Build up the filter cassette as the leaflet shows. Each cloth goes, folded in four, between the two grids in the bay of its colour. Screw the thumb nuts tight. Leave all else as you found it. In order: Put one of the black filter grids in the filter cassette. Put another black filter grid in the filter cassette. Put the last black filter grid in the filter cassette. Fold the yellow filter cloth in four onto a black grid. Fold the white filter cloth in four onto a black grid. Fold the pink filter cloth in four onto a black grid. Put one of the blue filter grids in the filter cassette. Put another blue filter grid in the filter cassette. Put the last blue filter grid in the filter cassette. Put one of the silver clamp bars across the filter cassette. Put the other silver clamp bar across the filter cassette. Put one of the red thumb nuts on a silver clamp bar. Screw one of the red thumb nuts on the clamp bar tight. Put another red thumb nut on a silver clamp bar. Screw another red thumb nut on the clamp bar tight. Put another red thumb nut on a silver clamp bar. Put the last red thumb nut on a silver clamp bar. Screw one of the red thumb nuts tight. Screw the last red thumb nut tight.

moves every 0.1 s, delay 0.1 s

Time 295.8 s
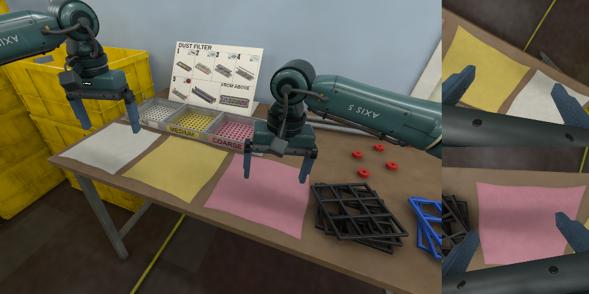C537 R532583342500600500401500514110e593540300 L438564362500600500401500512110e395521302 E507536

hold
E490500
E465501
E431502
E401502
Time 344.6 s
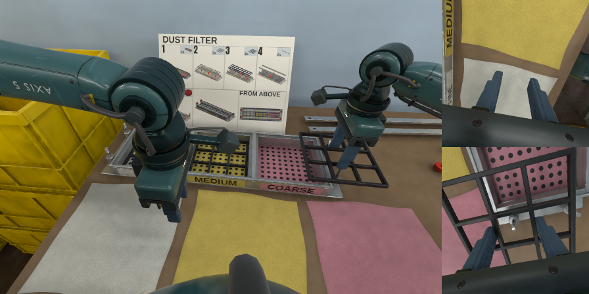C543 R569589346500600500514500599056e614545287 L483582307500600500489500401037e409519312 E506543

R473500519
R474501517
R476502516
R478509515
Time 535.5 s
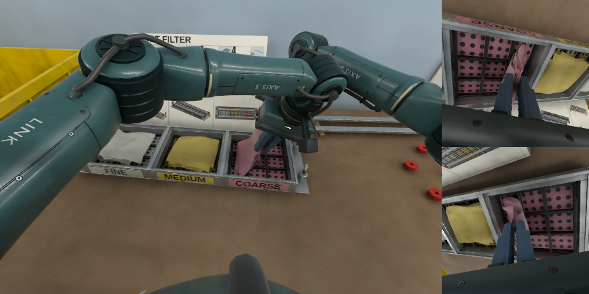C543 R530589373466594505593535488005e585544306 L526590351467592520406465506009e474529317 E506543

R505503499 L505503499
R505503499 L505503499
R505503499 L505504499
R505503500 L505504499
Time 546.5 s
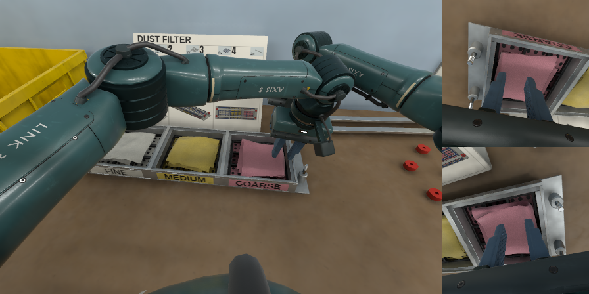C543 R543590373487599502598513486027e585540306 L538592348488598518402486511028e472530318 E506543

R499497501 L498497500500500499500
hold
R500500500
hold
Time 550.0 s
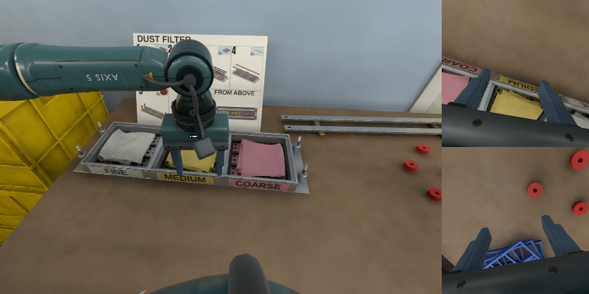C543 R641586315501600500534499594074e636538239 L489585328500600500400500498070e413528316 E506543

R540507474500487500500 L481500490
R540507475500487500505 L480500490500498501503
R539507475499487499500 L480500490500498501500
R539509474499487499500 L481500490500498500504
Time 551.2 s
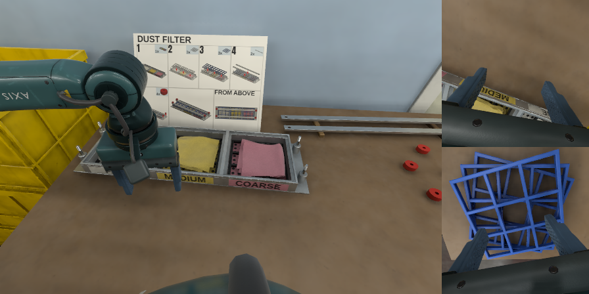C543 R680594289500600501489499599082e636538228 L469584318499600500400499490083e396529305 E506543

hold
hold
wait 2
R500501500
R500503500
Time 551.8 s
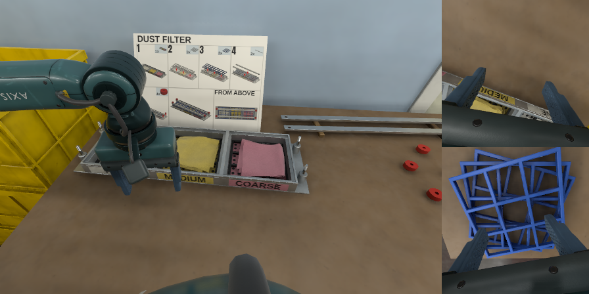C543 R680594289501600501489500599082e636538228 L469584318499600500400499490083e396529305 E506543

R500505499
R500505500
R500506500
R500506500
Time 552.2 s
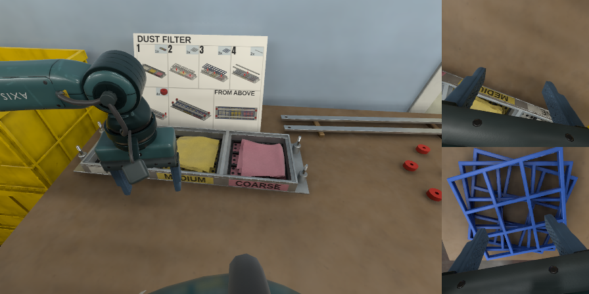C543 R680596289501600501489500599082e636538228 L469584318499600500400499490083e396529305 E506543

R501506499
R501506500
R500506500
R500506501
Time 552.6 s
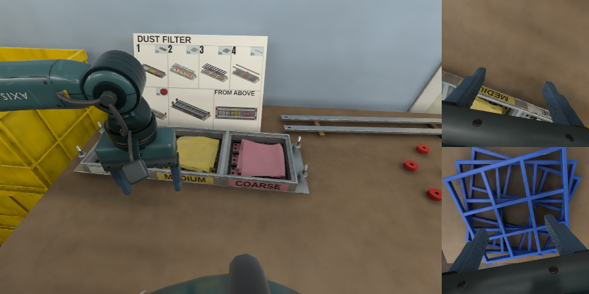C543 R680599289501600500489500599082e636538228 L469584318499600500400499490083e396529305 E506543

R500506500
R500506500
R500506500499499500500
R501506500
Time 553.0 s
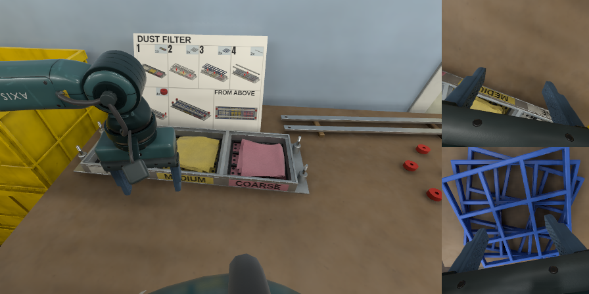C543 R680601289501600500489500599082e636538229 L469584318499600500400499490083e396529305 E506543

R500506500
R500506500
R500506500
R500506500
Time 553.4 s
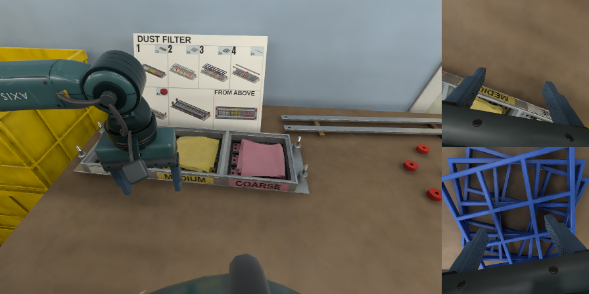C543 R680603289501600500488501599082e636539229 L469584318499600500400499490083e396529305 E506543

R500506500
R500506500500500501500
R500505500
R501505500
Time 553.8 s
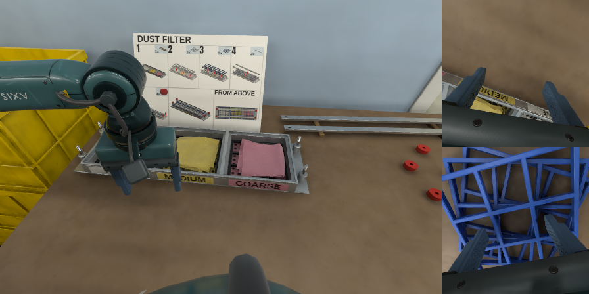C543 R680606289500600500488500599082e636539230 L469584318499600500400499490083e396529305 E506543

R501505500
R500505500
hold
hold
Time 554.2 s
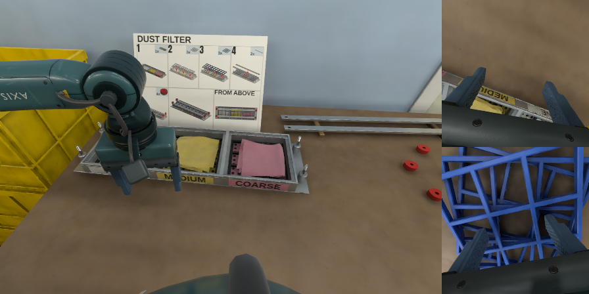C543 R680608289500600500488500599082e636539231 L469584318499600500400499490083e396529305 E506543

R500500500500500500468
hold
hold
hold
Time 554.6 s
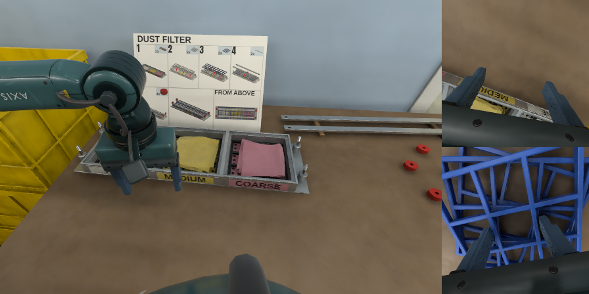C543 R680608289500600500488500599062e636539231 L469584318499600500400499490083e396529305 E506543

hold
hold
R500496500
R500492500
R500484500
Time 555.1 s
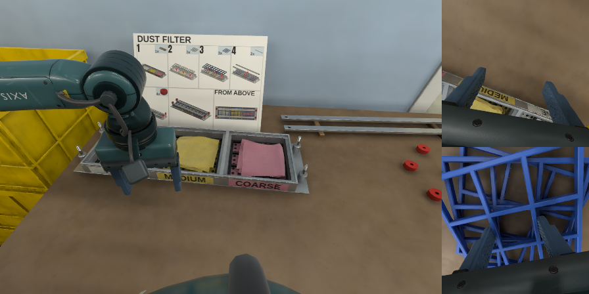C543 R680607289500600499488500599062e636539231 L469584318499600500400499490083e396529305 E506543

R500477500
R500475501
R499478501500501500500
R495483503500502500500
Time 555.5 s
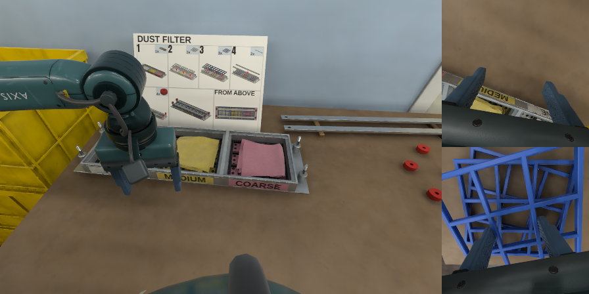C543 R680597289500600500489500599062e636538229 L469584318499600500400499490083e396529305 E506543

R489487505500503500500
R482491508500503500500
R476492511500503500500
R470493514500503500500
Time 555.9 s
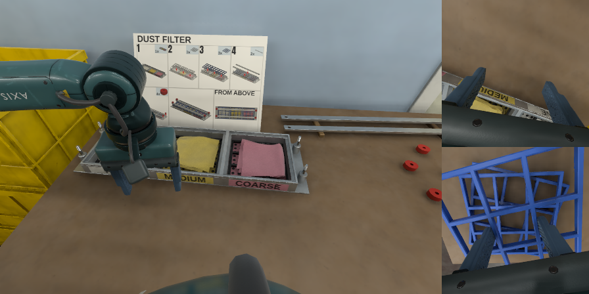C543 R673593292500600500493500600062e636538228 L469584318499600500400499490083e396529305 E506543

R465493515500503500500
R461494517500503500500
R459495518500503501500
R458497519500503501500
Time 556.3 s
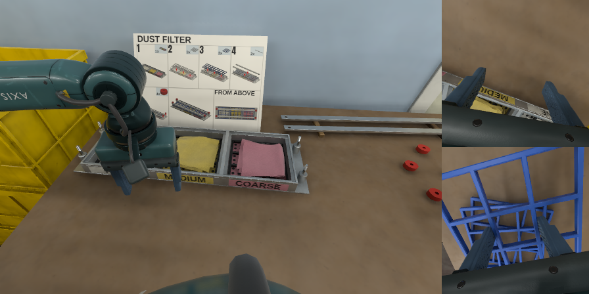C543 R658590300501600500498501600062e636537228 L469584318499600500400499490083e396529305 E506543

R458497519500503501500
R458497518500503500500
R460498518500503500500
R463499516
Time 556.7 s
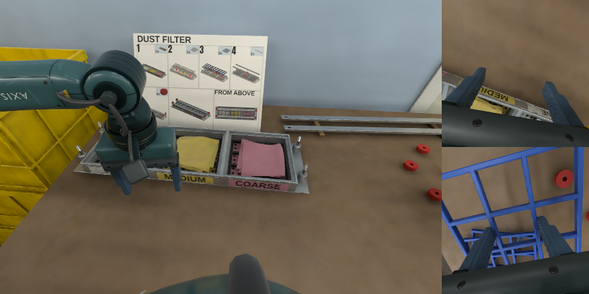C543 R641589308501600499502501600062e636538233 L469584318499600500400499490083e396529305 E506543

R465499516500502501500
R466499515
R466499515
R467500515500501500500e498500518 Le501500500
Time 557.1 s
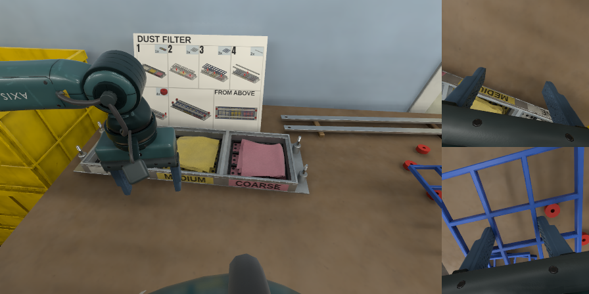C543 R626589314500600499504501600062e636540241 L469584318499600500400499490083e396529305 E506543

R467500515
R466499515501501500500
R465499515
R465499515500501501500
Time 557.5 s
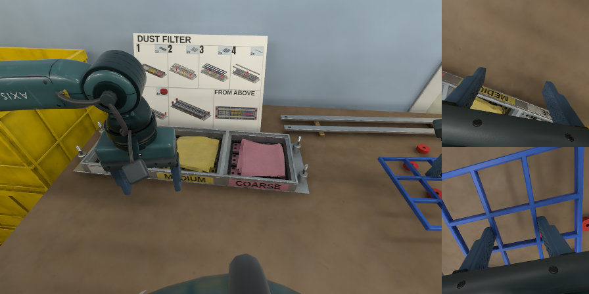C543 R612589321500600500506500600062e634540250 L469584318499600500400499490083e396529305 E506543

R465499515500501501500
R466500515
R466500515500501500500
R465500515
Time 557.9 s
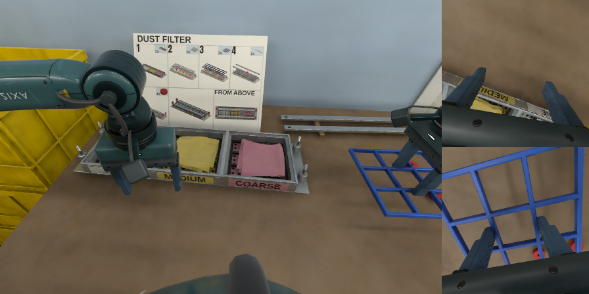C543 R598589327500600499507501600062e631542261 L469584318499600500400499490083e396529305 E506543

R465499515500501500500
R466499515
R466499515501501500500e485497527
R466500515e484498526
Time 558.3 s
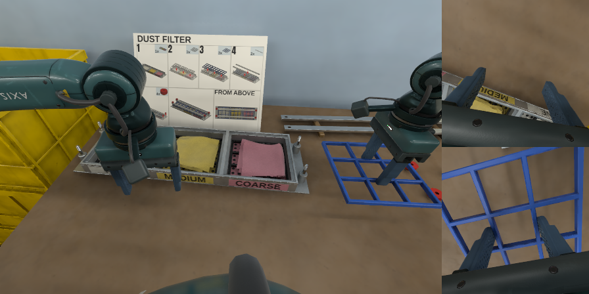C543 R583588334500600500508500600062e625542273 L469584318499600500400499490083e396529305 E506543

R466499515500501501500
R466500515500501501500
R467500515
R468500514500501500500
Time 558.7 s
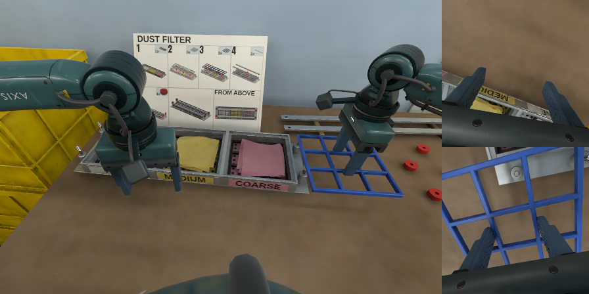C543 R569589340500600500510500600062e617543284 L469584318499600500400499490083e396529305 E506543

R469500514
R469500514500501500500
R469499515501501500500
R470499514501501500500
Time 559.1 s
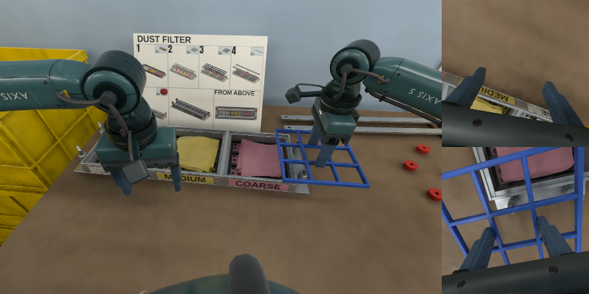C543 R556588347500600499511501599062e607543293 L469584318499600500400499490083e396529305 E506543

R470500514
R471500514500501500500
R472500514
R474501513
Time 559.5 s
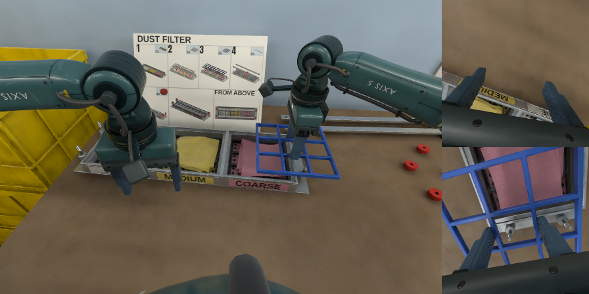C543 R544589353500600499513501599062e596543301 L469584318499600500400499490083e396529305 E506543

R475504513
R476513513
R478521512
R482523510
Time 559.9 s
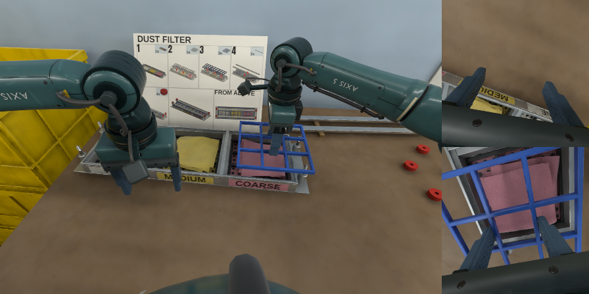C543 R534594358500600499513501599062e586544305 L469584318499600500400499490083e396529305 E506543

R486519508
R491513505
R494508503
hold
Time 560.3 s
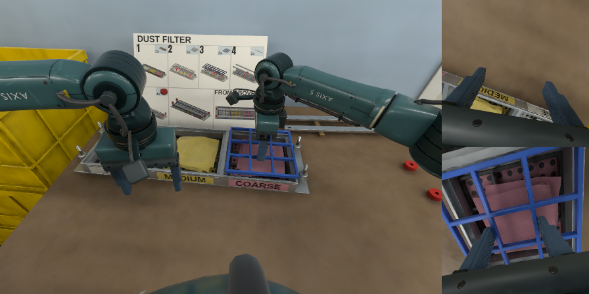C543 R530600361500600500513500599062e581547307 L469584318499600500400499490083e396529305 E506543

R499501500500501500500
hold
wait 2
R500500501
hold
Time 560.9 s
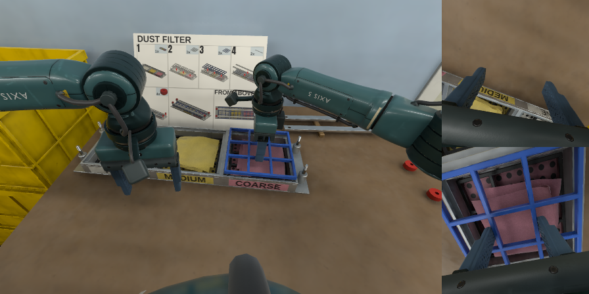C543 R529600361500600500513500599062e581547307 L469584318499600500400499490083e396529305 E506543

R500501502
R501502503
R501503502
R500504501
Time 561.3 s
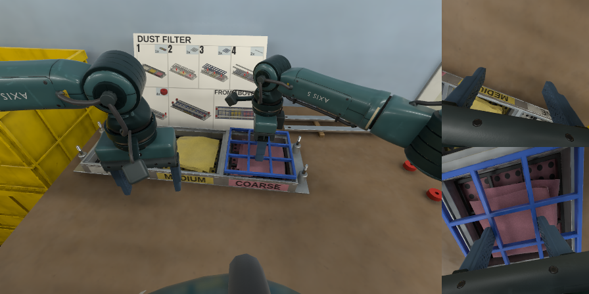C543 R529601362500600500513500599062e580548307 L469584318499600500400499490083e396529305 E506543

R500505501
R500505501
R500505500
R500505499
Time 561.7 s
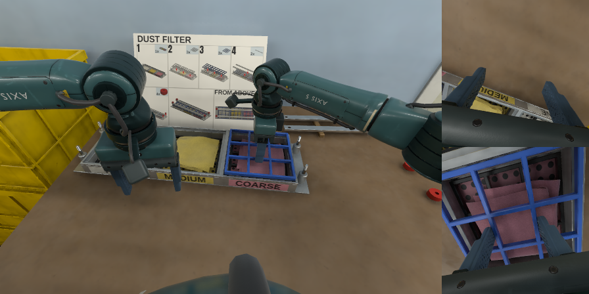C543 R530603362500600500513500599062e580549307 L469584318499600500400499490083e396529305 E506543

R500504500
R500503500
R500503500
hold
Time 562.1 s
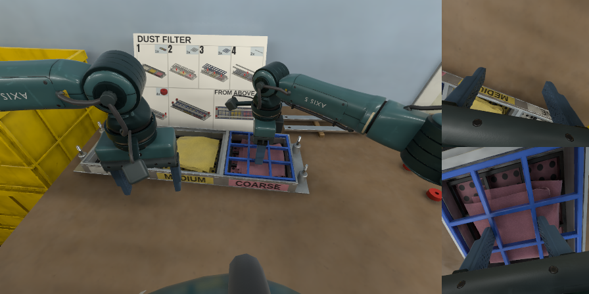C543 R529604362500600499513501599062e580549307 L469584318499600500400499490083e396529305 E506543

R500500500
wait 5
R500500500500500500509
hold
R500500500500500500510
